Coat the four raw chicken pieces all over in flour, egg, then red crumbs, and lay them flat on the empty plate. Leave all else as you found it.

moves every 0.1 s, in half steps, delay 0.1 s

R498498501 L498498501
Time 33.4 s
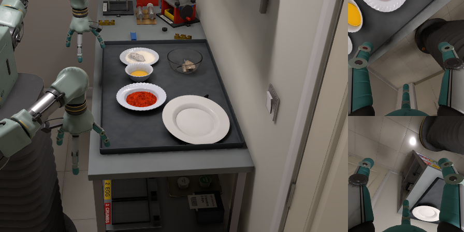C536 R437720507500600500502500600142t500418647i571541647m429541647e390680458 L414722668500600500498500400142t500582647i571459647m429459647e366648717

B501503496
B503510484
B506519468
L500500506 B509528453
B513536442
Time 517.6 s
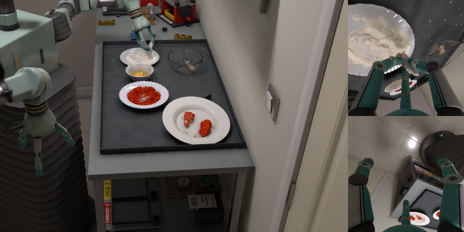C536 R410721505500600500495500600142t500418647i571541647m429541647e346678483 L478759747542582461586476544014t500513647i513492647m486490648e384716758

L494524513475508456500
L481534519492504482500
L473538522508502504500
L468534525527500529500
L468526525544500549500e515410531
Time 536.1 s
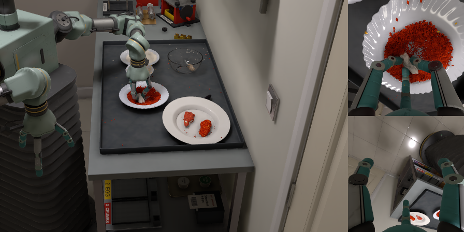C536 R410721505500600500495500600142t500418647i571541647m429541647e345678483 L470771659500600500599500516017t500517647i515491647m487492646e456720727

Lt500511499i510495500m488494500
Lt500510499i509495500m489494500
Lm493496500
Lt500502500
Lm499500500
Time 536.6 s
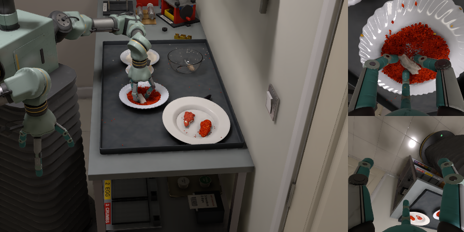C536 R410721505500600500495500600142t500418647i571541647m429541647e346678483 L471771659500600500599500516041t500529646i524486647m476486646e456720727

hold
hold
hold
hold
L496498501
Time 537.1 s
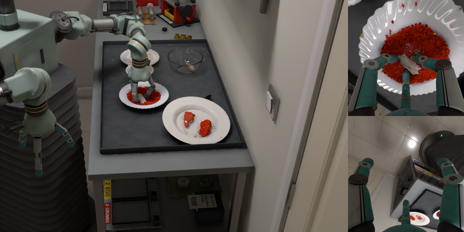C536 R410721505500600500495500600142t500418647i571541647m429541647e345678483 L471771659500600500599500516042t500529646i525485647m475486646e456720727

hold
hold
hold
L499498503
hold
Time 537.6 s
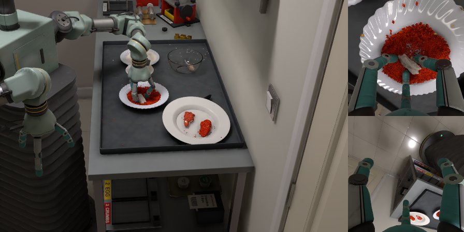C536 R410721505500600500495500600142t500418647i571541647m429541647e345678483 L471771659500600500599500516042t500529646i525485647m475486646e455720727

hold
L498492501
L497484499
L496464489
L496442474
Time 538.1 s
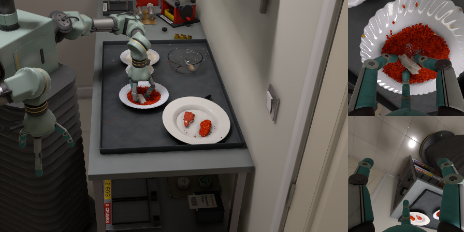C536 R410721505500600500495500600142t500418647i571541647m429541647e345678483 L471770659500600500599500516042t500529646i525485647m475486646e456720727

L495434466
L495442466
L496460476
hold
hold
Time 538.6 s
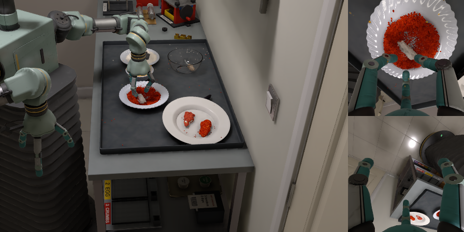C536 R410721505500600500495500600142t500418647i571541647m429541647e346678483 L471760654500600500599500516042t500529646i525485647m475486646e461718721

hold
hold
hold
hold
hold
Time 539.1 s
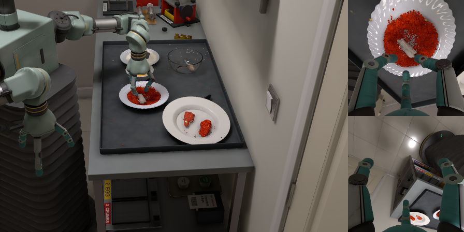C536 R410721505500600500495500600142t500418647i571541647m429541647e345678483 L471759653500600500599500516042t500529646i525485647m475486646e462717720

hold
hold
hold
hold
hold
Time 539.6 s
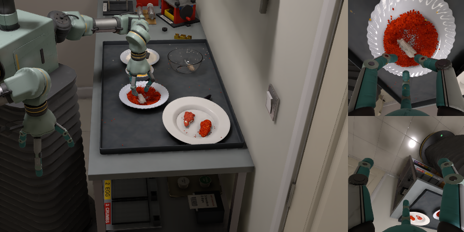C536 R410721505500600500495500600142t500418647i571541647m429541647e345678483 L471759653500600500599500516042t500529646i525485647m475486646e462717720

hold
hold
hold
hold
L499498503496512495500
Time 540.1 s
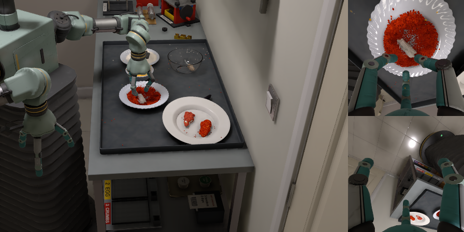C536 R410721505500600500495500600142t500418647i571541647m429541647e345678483 L471759653500600500599500516042t500529646i525485647m475486646e462717720

L497500505492524490500
L497504509487546479500
L498506513480566471500
L498508518475582464500
L498508520474590460500
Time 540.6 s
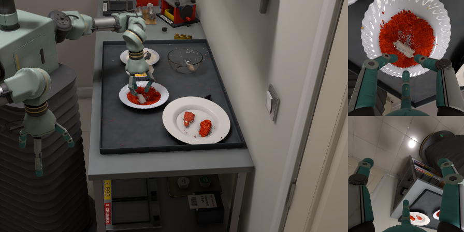C536 R410721505500600500495500600142t500418647i571541647m429541647e345678483 L471760654508599493600492496042t500529646i525485647m475486646e458716726

L500508519474592460500
L499508517474592460500
L501508515472590461500
L501508515472590461500
L501510516473586463500
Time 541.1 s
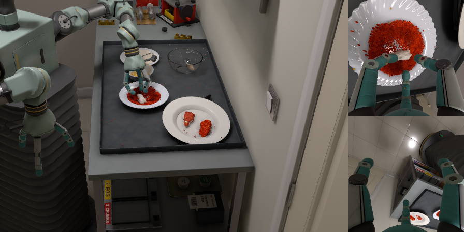C536 R410721505500600500495500600142t500418647i571541647m429541647e346678483 L472762657521592466573462443042t500529646i525485647m475486646e440702744

L503510516473580465500
L506518513478562472500
L507526508484540478500
L504528505492522488500
L501526502t500498500i498502500m502501500
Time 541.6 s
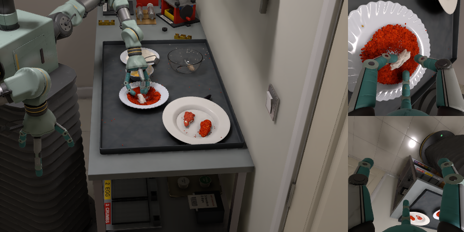C536 R410721505500600500495500600142t500418647i571541647m429541647e346678483 L472766659516580442529440425042t500529646i525485647m475486646e432688748

L498518501t500496500i495503500m504502500
L496510499501500497500
L496504499t500496500i495503500m504502500
L496502499501500496500t500496500i495503500m504502500
L498502501t500496500i495503500m504502500
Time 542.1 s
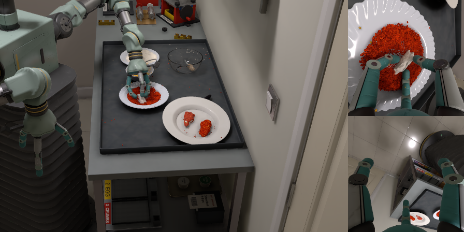C536 R410721505500600500495500600142t500418647i571541647m429541647e346678483 L472770659516579441524439425033t500525646i521488647m479488646e433690748

L498502501t500496500i495503500m504502500
L498502501501500497500t500496500i495503499m504502500
Lt500496500i495503499m504502500
Lt500496501i495502500m505503500
Lt500496500i495502500m505503500
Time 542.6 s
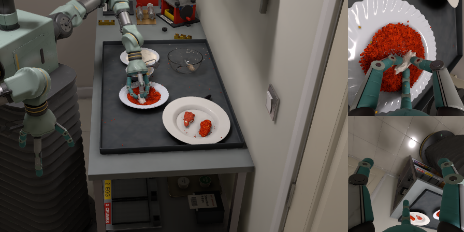C536 R410721505500600500495500600142t500418647i571541647m429541647e346678483 L472770659517579441522439424021t500519646i515492647m483491647e433690748

Lt500495500i494502500m506503500
Lt500493499i493503499m507503499
Li492503498m508503498
Li496501498m504501498
Lt500495498i492503496m507503497
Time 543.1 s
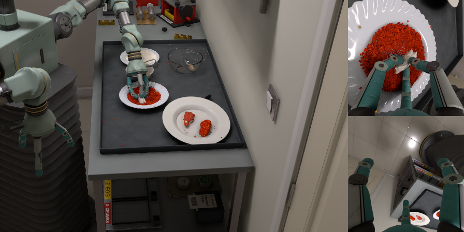C536 R410721505500600500495500600142t500418647i571541647m429541647e346678483 L472770659517579441522439424014t500515648i514494649m486493648e433690748

hold
hold
Li492503497m507503497
L498494501
L497482499
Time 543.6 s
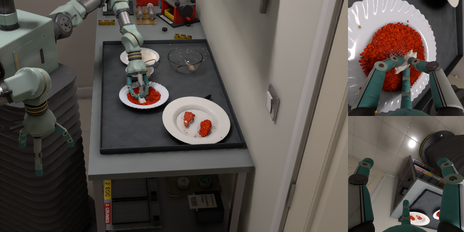C536 R410721505500600500495500600142t500418647i571541647m429541647e346678483 L472770659517579441522439424013t500514648i513494648m486493648e433690748

L499464498502496506500
L499444496507488515500
L497436497513476532500
L496446495520462548500
L496462493525452561500
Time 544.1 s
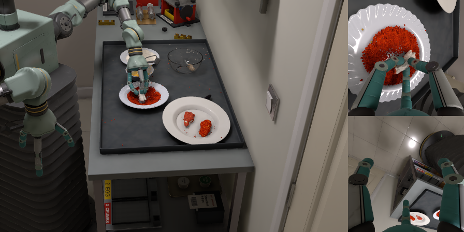C536 R410721505500600500495500600142t500418647i571541647m429541647e346678483 L472764659515582445531443424012t500513647i512494648m486493648e432688748

L497478492530444570500
L497488492532442576500
L496492493536438581500e584618430
L494494494537436585500
L493496492540434588500
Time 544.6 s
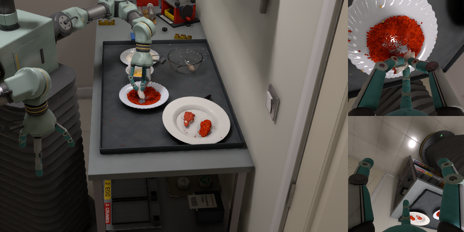C536 R411721505500600500495500600142t500418647i571541647m429541647e346678483 L472760658490592463575482437011t500513647i512494648m486493648e443708741

L495496491540432588500
L495498491539432590500
L496498493538432588500
L494500496538432588500
L494500496537434587500
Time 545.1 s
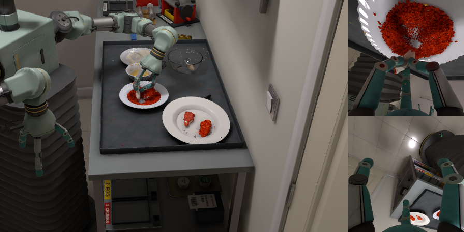C536 R410721505500600500495500600142t500418647i571541647m429541647e345678483 L470759656450582472586547481011t500513647i512495648m486493648e456719727

L499506498534442575500
L505514503526456559500
L513526508518472534500
L523538513512486511500
L528540516516494480500
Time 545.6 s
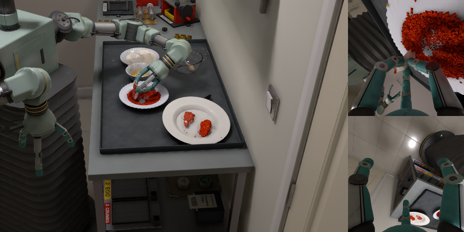C536 R410721505500600500495500600142t500418647i571541647m429541647e345678483 L471761656427558464553581523011t500513647i512495648m487493648e459725721

L531536517526498451500
L531524517533500434500
L529516518533500430500
L526510514526500445500
L523506511
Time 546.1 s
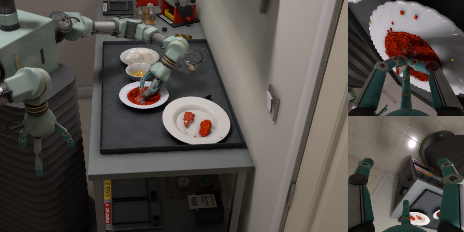C536 R410721505500600500495500600142t500418647i571541647m429541647e345678483 L477769659447581474572559536009t500511646i512495648m487494647e458723724

L518496509t500502500i496500498m504501498
L513484508503500495500t500507501i502497499m498498499
L508480506t500512501i508493499m493495500
Lt500511500i508493499m493494499
Lt500507500i508494499m494495500
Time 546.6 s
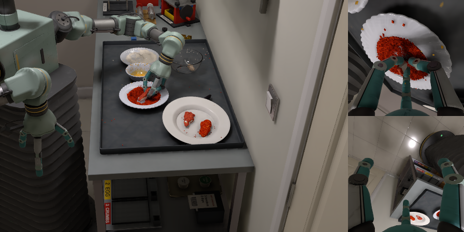C536 R411721505500600500495500600142t500418647i571541647m429541647e346678483 L482768661459589480580545540018t500517647i515493647m484492647e457720725

Li504497500
Li501499500m499499500
hold
hold
L503492503
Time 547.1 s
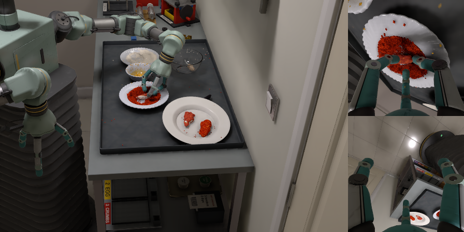C536 R410721505500600500495500600142t500418647i571541647m429541647e345678483 L482767662460589480580545540032t500524647i521488647m479488647e458720725

L508482506t500504500i504498500m497498500
L509464501505500490500t500506500i505497500m495497500
L502450493512500479500
L480450471521500457500
L457462453530500439500
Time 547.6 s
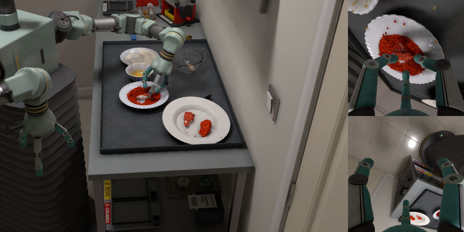C536 R411721505500600500495500600142t500418647i571541647m429541647e345678483 L484763662463591482582541541041t500529647i525485647m475485647e458718725

L449478450530500437500
L456488456523500448500
L474494473513500468500
hold
L495498497503500495500
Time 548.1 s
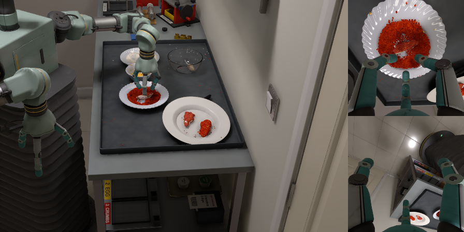C536 R410721505500600500495500600142t500418647i571541647m429541647e345678483 L477759654498600499589502545044t500530647i526485647m474485647e461716721

hold
hold
hold
hold
hold
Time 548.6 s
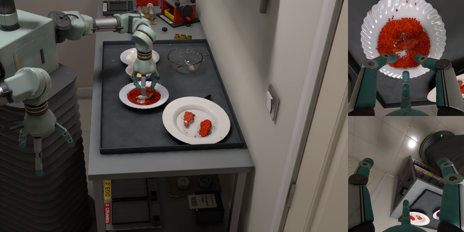C536 R410721505500600500495500600142t500418647i571541647m429541647e346678483 L477759654500600500589500545044t500530647i526485647m474485647e462716721

hold
hold
hold
hold
hold
